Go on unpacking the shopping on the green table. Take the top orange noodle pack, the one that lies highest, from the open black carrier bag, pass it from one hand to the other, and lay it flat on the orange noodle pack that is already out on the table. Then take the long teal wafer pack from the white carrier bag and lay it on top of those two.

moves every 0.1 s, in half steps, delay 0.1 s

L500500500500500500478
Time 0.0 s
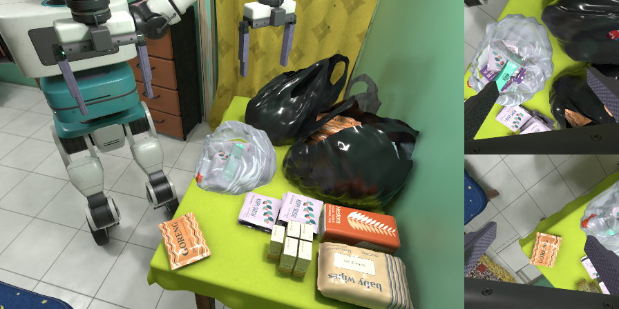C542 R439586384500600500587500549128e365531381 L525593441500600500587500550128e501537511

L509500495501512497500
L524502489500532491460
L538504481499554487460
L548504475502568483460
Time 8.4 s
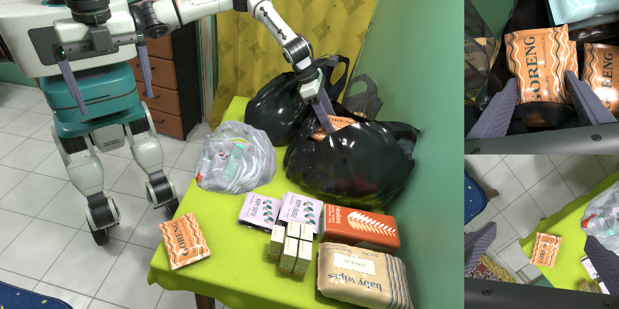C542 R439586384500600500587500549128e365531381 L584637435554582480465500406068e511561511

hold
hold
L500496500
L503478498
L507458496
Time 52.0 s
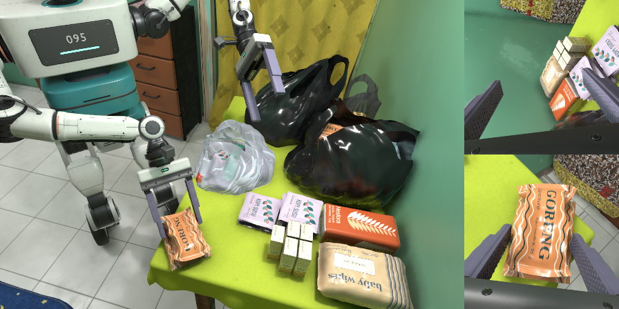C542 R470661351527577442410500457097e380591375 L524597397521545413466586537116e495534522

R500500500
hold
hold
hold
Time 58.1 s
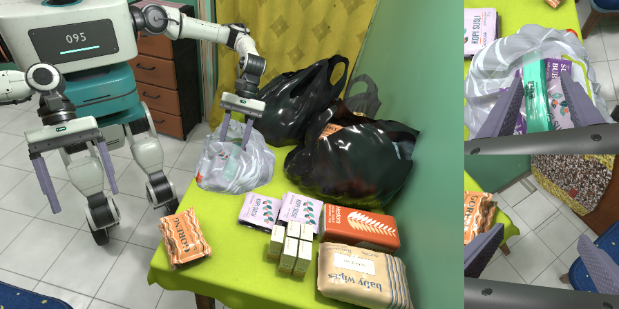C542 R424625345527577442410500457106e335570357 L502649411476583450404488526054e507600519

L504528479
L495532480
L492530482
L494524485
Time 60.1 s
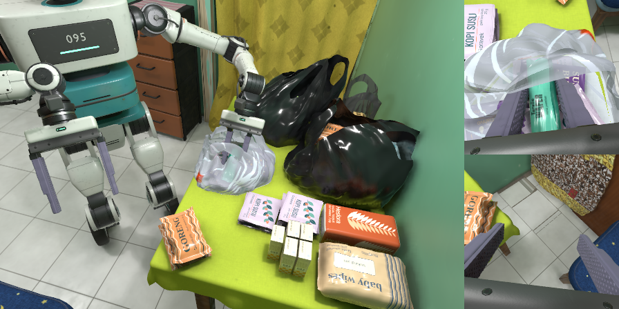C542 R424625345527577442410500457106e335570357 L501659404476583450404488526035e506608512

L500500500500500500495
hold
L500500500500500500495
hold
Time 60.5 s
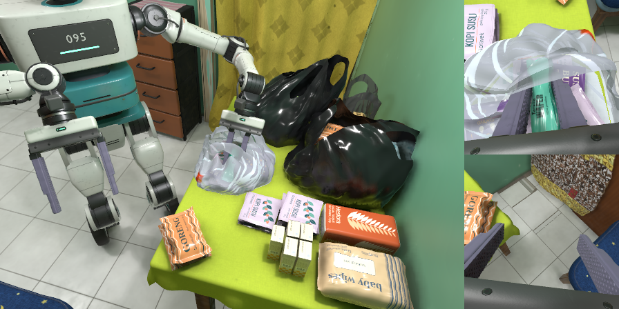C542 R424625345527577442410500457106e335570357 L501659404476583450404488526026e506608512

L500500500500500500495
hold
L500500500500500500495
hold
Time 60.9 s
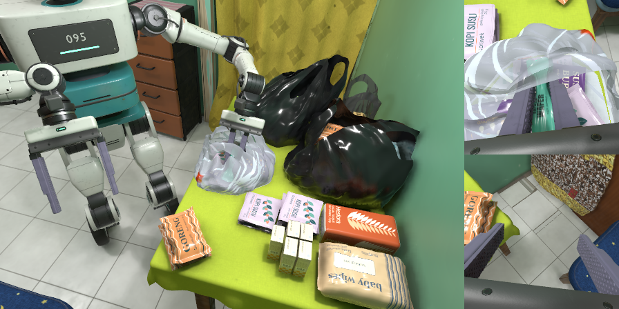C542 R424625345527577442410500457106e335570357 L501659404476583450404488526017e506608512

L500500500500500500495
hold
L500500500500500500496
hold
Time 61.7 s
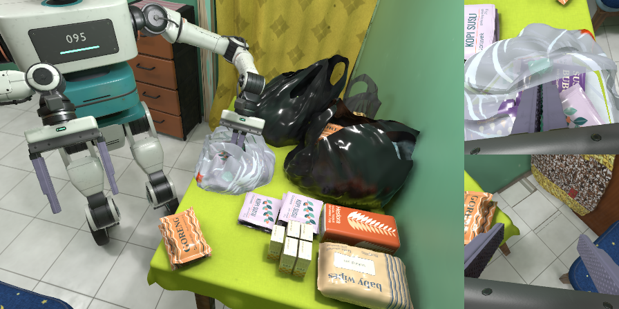C542 R424625345527577442410500457106e335570357 L501659404476583450404488526003e506608512

hold
L499492503
L501476506
L502466508500500500504
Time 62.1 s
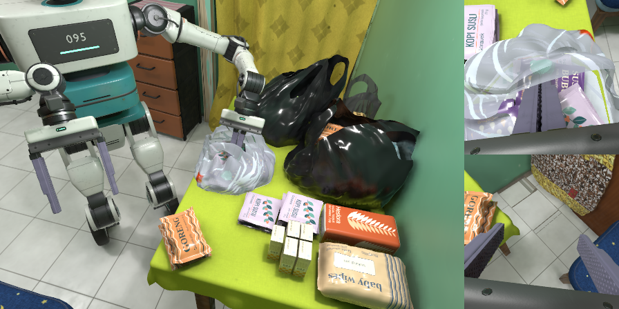C542 R424625345527577442410500457106e335570357 L501658405476583450404488526003e506608513

L503462510
L502462515
L503460521
L503458526
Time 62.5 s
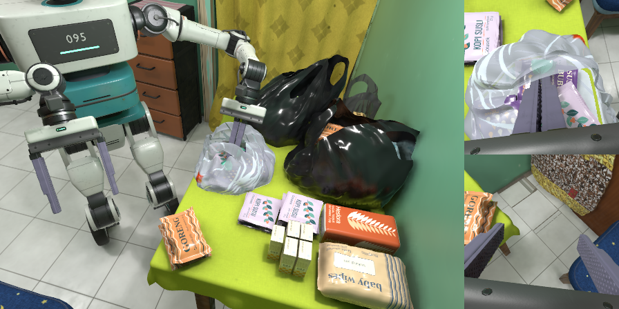C542 R424625345527577442410500457106e335570357 L502649408476583450404488525003e507603515

L502458529
L503458526
L503454521
L502446515
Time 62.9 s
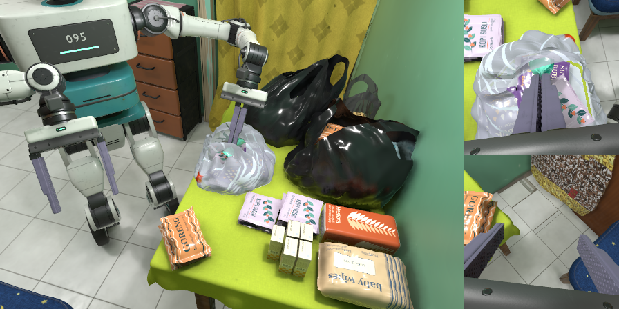C542 R424625345527577442410500457106e335570357 L502640413476583450404488525003e508595521

L499438507
L501436502
L500436500
L500434500
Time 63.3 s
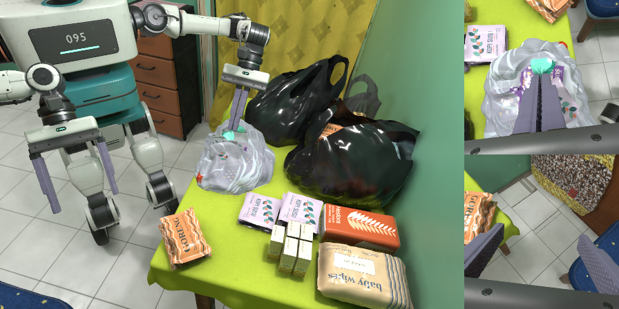C542 R424625345527577442410500457106e335570357 L503626415476583450404488525003e509591521

L500434500
L500440500
L500448500
L500464500
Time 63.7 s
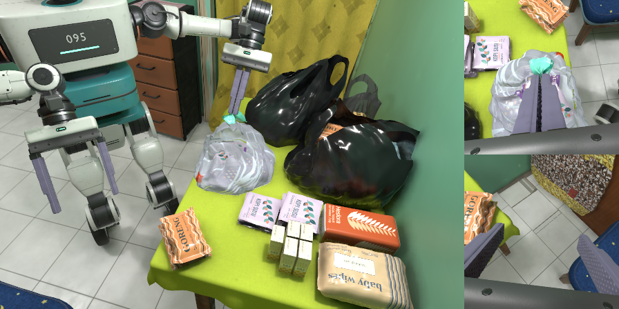C542 R424625345527577442410500457106e335570357 L503612415476583450404488525003e510591516

L500486500
hold
hold
hold
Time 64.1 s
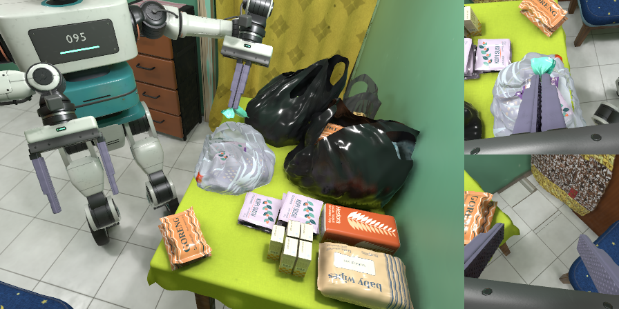C542 R424625345527577442410500457106e335570357 L503609415476583450404488526003e511591513

hold
hold
hold
hold
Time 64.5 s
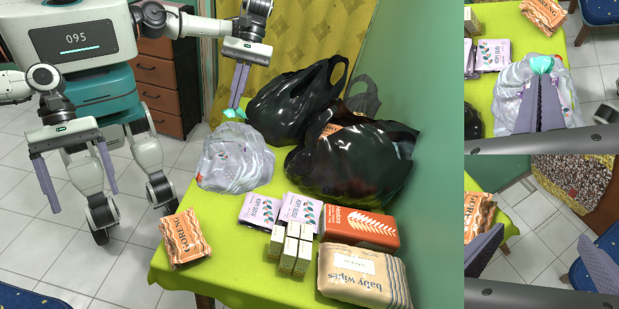C542 R424625345527577442410500457106e335570357 L503609415476583450404488526003e511591513

hold
hold
hold
hold
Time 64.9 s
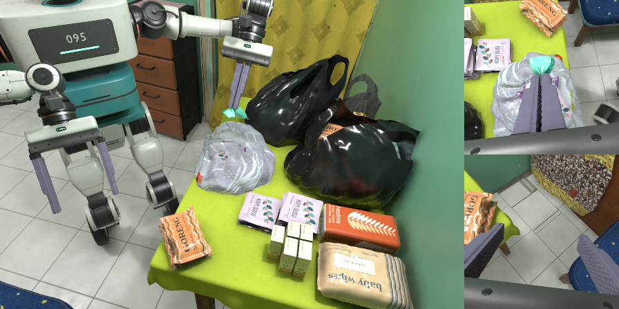C542 R424625345527577442410500457106e335570357 L503609415476583450404488526003e511591513

hold
hold
hold
hold
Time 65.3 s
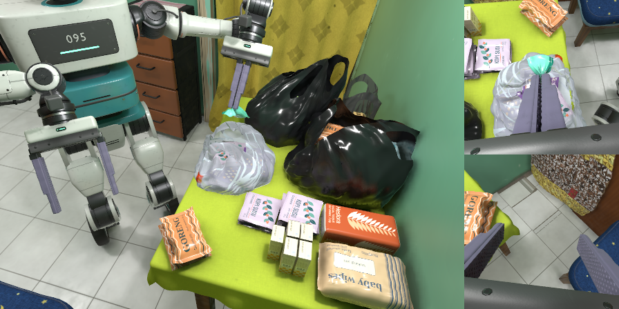C542 R424625345527577442410500457106e335570357 L503609415476583450404488526002e511591513

hold
hold
hold
hold
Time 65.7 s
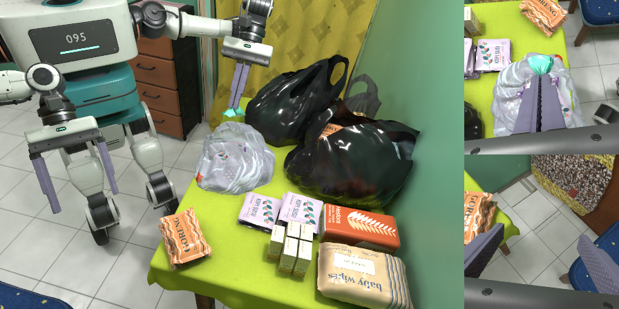C542 R424625345527577442410500457106e335570357 L503609415476583450404488526002e511591513

hold
hold
hold
hold
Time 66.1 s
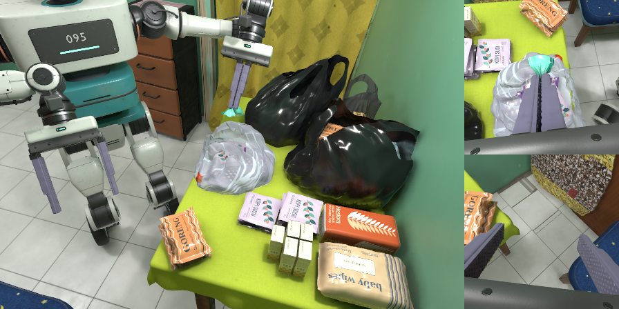C542 R424625345527577442410500457106e335570357 L503609415476583450404488526002e511591513

hold
hold
hold
hold
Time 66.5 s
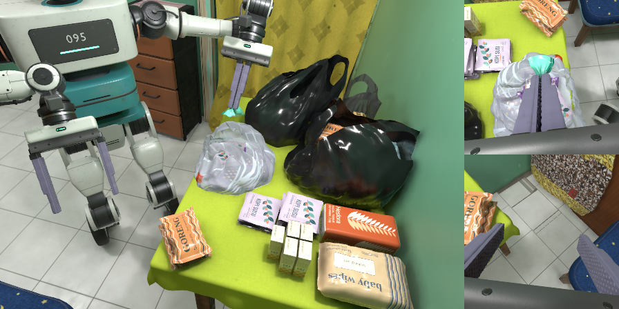C542 R424625345527577442410500457106e335570357 L503609415476583450404488526002e511591513

hold
hold
hold
hold
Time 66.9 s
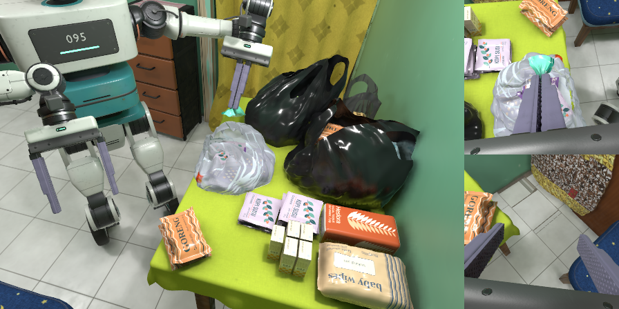C542 R424625345527577442410500457106e335570357 L503609415476583450404488526002e511591513

hold
hold
hold
hold
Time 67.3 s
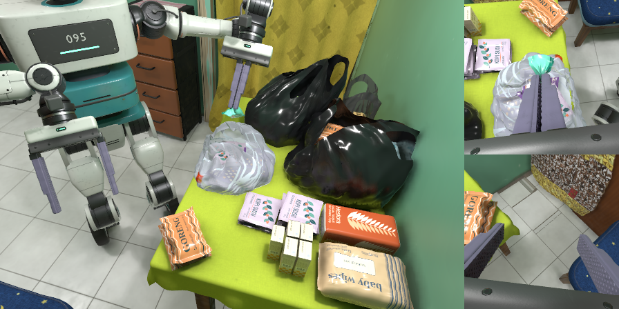C542 R424625345527577442410500457106e335570357 L503609415476583450404488526002e511591513

hold
hold
hold
hold
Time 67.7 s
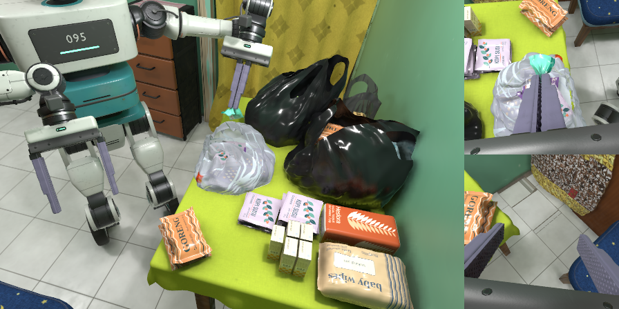C542 R424625345527577442410500457106e335570357 L503609415476583450404488526002e511591513

hold
hold
hold
hold
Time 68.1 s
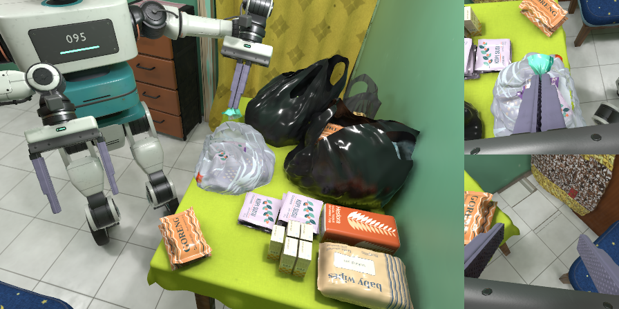C542 R424625345527577442410500457106e335570357 L503609415476583450404488526002e511591513

hold
hold
hold
hold
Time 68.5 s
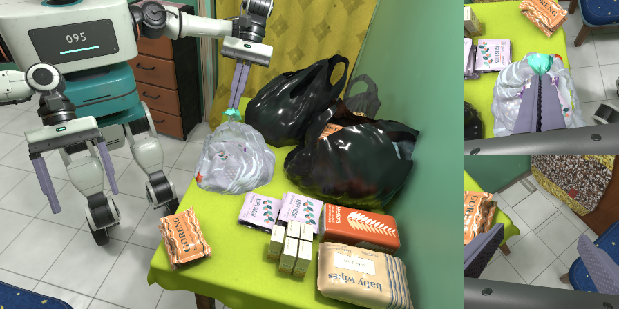C542 R424625345527577442410500457106e335570357 L503609415476583450404488526002e511591513

hold
hold
hold
hold
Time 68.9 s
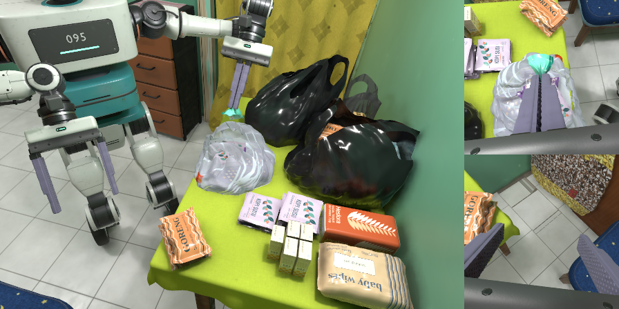C542 R424625345527577442410500457106e335570357 L503609415476583450404488526002e511591513

R483498498 L490500478504492500500
R466494496 L481500454510484497500
R450492494 L472500431514478497500
R441490494 L468498419516472496500
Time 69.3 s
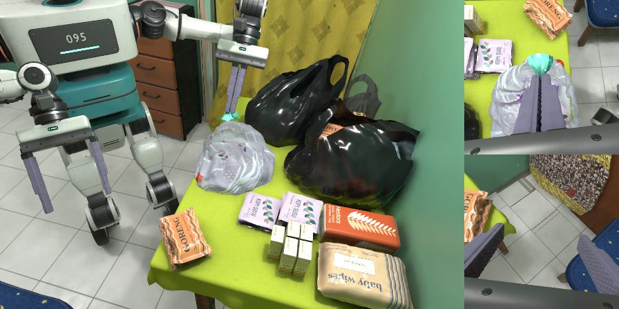C542 R419625345528577442410500457106e331570357 L500609408481586452402488517002e512594505

R449492495 L463498415516470496500
R466494496 L462498416516468496500e492466392
R483496498 L463504418516468496500e487446399
L462510420516470496500e478450404
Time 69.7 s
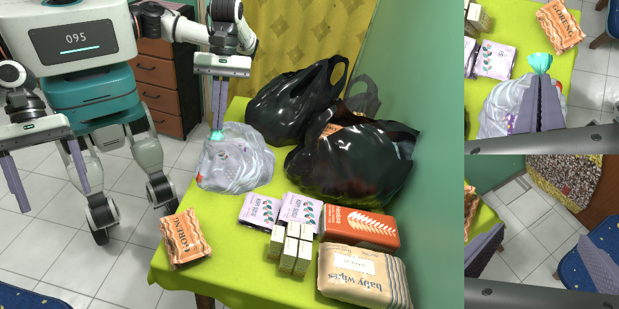C542 R409623344528577442410500457106e320570358 L492609389494592462401490492002e511591478

L457518423514472497500e467464406
L455526429510476497500e465476421
L455534436508482498500e463478431
L453538441507486501500
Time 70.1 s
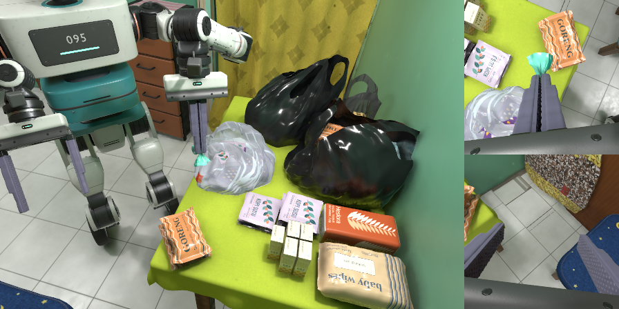C542 R409623344528577442410500457106e319570359 L482614373504596472404495472002e505582457

L450542443507486501500
L451546445506486499500
L457546448505486497500
L468544451506488499500
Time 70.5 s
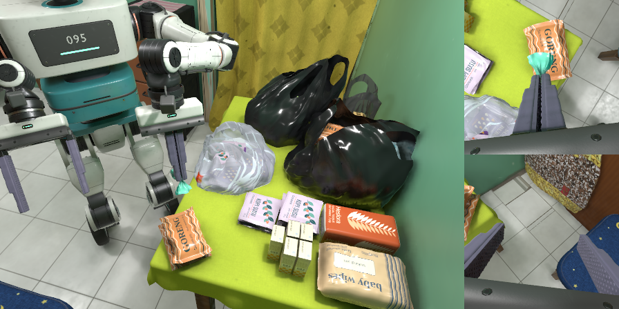C542 R409623344527577442410500457106e319570359 L471624360507597479408499461002e494581442

L489542456
L505540460
L516536463
L515534466
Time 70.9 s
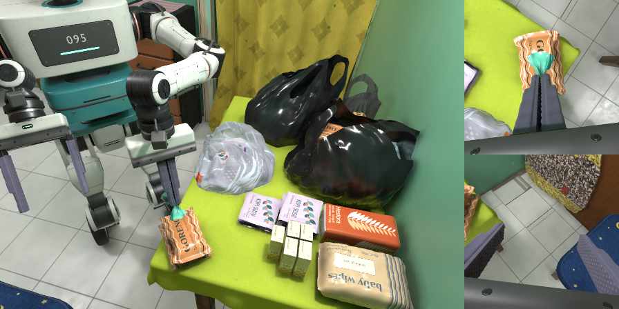C542 R409623344527577442410500457106e319570359 L470633350508598482409500457002e485583434

L515532469
L514532472
L511532475
L509534479
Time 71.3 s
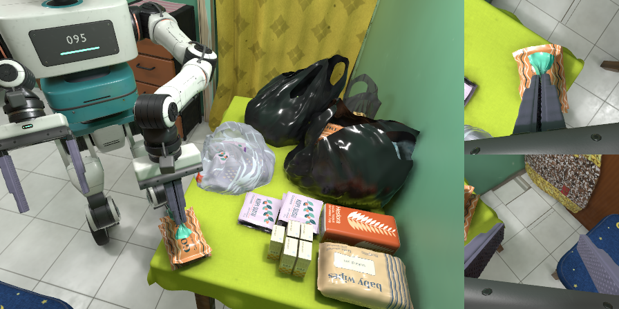C542 R409623344527577442410500457106e319570359 L473640344508598481409500458002e480585430

L507534484
L505530488
L504526491
L503522494
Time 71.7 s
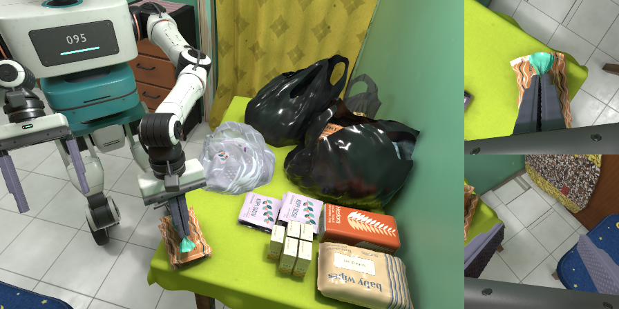C542 R409623344527577442410500457106e319570359 L475648340508598481409500458002e475587428

L501514497
hold
hold
hold
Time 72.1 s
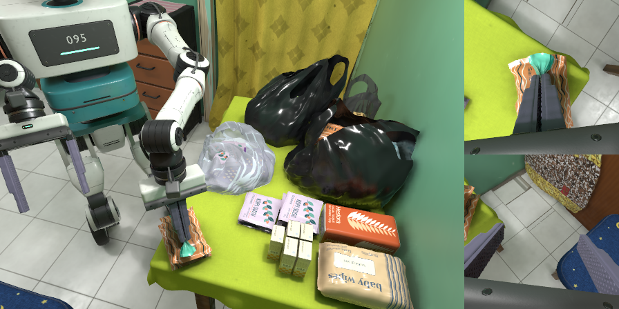C542 R409623344527577442410500457106e319570359 L475650340508598481409500458002e475588427

hold
hold
hold
hold
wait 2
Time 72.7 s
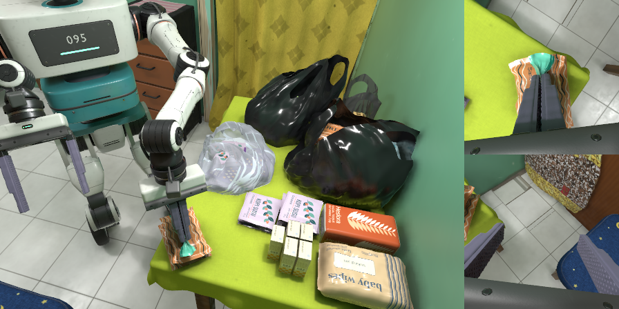C542 R409623344527577442410500457106e319570359 L475650340508598481409500458002e475588427

hold
hold
hold
hold
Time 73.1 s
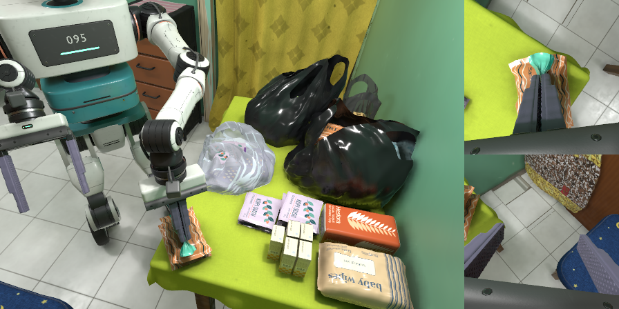C542 R409623344527577442410500457106e319570359 L475650340508598481409500458002e475588427

hold
L500500500500500500540
L500500500500500500540
L500500500500500500540
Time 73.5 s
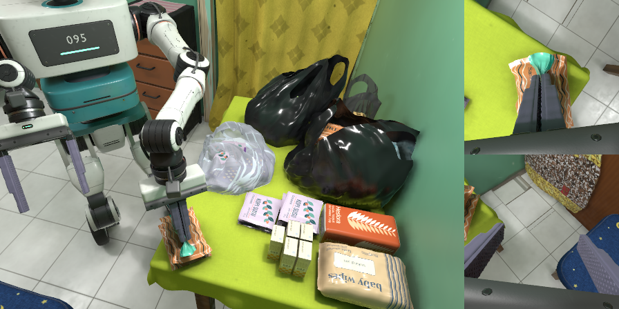C542 R409623344527577442410500457106e319570359 L475650340508598481409500458002e475588427

L500500500500500500540
L500500500500500500535
hold
hold
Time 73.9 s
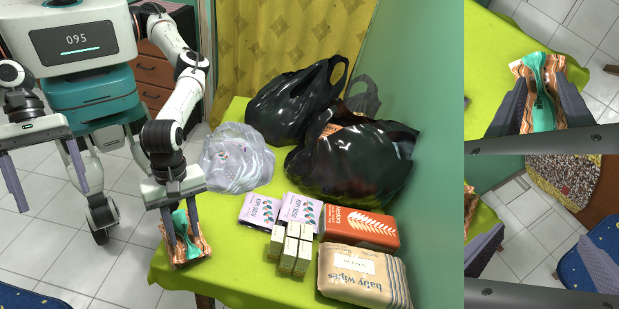C542 R409623344527577442410500457106e319570359 L475650340508598481409500458042e475588427

hold
L500498500
L498478505
L496456509
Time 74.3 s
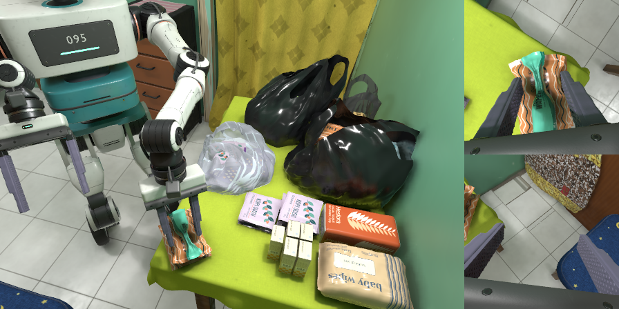C542 R409623344527577442410500457106e319570359 L475650340508598481409500458056e475588427

L497444515
L499440523
L505432541
L510422559
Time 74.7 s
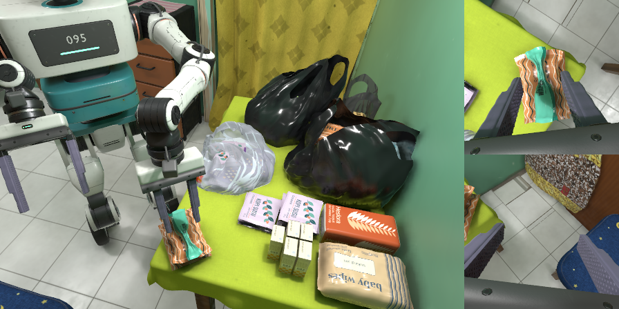C542 R409623344528577442410500457106e319570359 L474639343509598481409500458056e479584430

L511418568
L511420568
L509434557
L507450542
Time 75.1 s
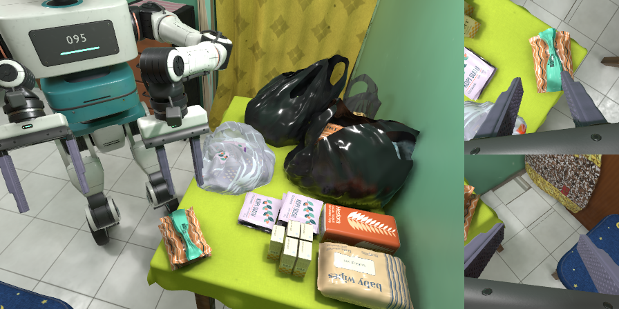C542 R409623344528577442410500457106e319571359 L476621357509598480409500458056e491578439

L504474523
L500492509
hold
hold
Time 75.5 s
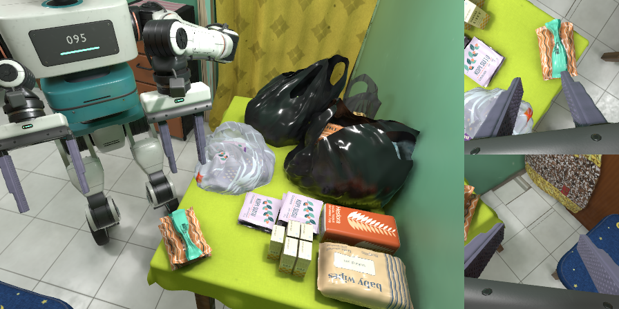C542 R409623344527577442410500457106e319571359 L477614363509598481409499458056e494576442

hold
hold
hold
hold
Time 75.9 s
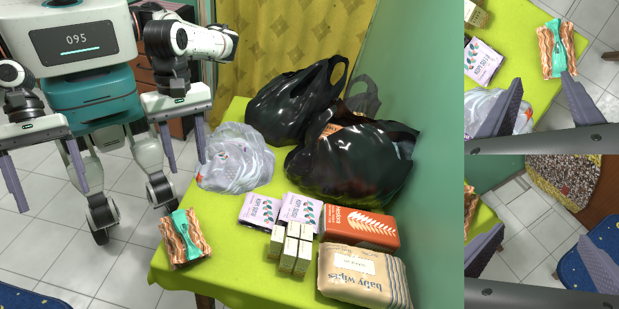C542 R409623344527577442410500457106e319570359 L477614363508598481409500458056e494576442

hold
hold
hold
hold
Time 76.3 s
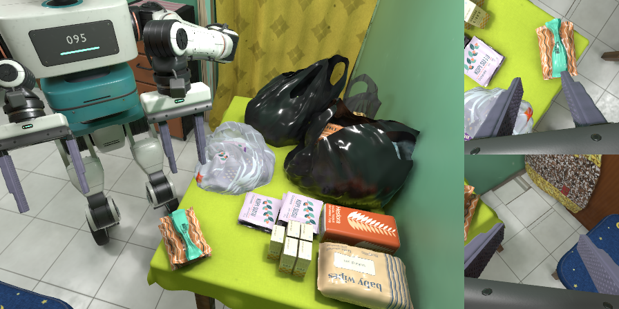C542 R409623344527577442410500457106e319570359 L477614363508598481409500458056e494576442

done
